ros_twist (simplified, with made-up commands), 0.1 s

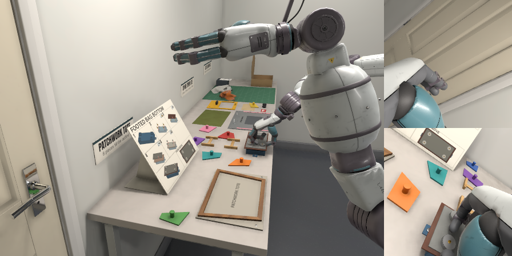R 689 -292 49, 0 -1 -100, 100 -3 0, 19, tips 24 30 133, 25 86 136, 9 55 93. L 839 366 588, 89 -45 -9, -43 -88 19, 119, tips 21 14 152, 30 -130 154, 6 -130 154. Base. Camera 672 1017 636, 26 -89 -36, -96 -28 -1

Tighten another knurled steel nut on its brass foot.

right_twist: {linear: {x: 0.002, y: -0.001, z: -0.006}, angular: {x: 0.01, y: -0.02, z: 0.09}}
right_gripper: {position: 0.019}
right_thumb: {thumb_x: 0.000, thumb_y: 0.000, thumb_z: 0.000}
right_index: {index_x: 0.000, index_y: 0.000, index_z: 0.000}
right_middle: {middle_x: 0.000, middle_y: 0.000, middle_z: 0.000}
left_twist: {linear: {x: 0.000, y: 0.000, z: 0.000}, angular: {x: 0.00, y: 0.00, z: 0.00}}
left_gripper: {position: 0.119}
left_thumb: {thumb_x: 0.000, thumb_y: 0.000, thumb_z: 0.000}
left_index: {index_x: 0.000, index_y: 0.000, index_z: 0.000}
left_middle: {middle_x: 0.000, middle_y: 0.000, middle_z: 0.000}
cmd_vel: {linear: {x: 0.000, y: 0.000}, angular: {z: 0.00}}
